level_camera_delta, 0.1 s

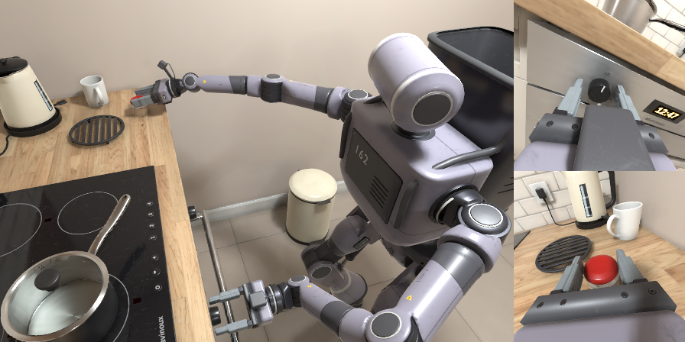R -432 621 1126, -97 24 -10, -10 -1 99, 61. L -94 786 396, -96 1 -29, -28 -25 93, 60. Camera 1593, 0 65 76, 100 0 0

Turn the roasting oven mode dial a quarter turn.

R500526501501509493490 L498501501499500500474
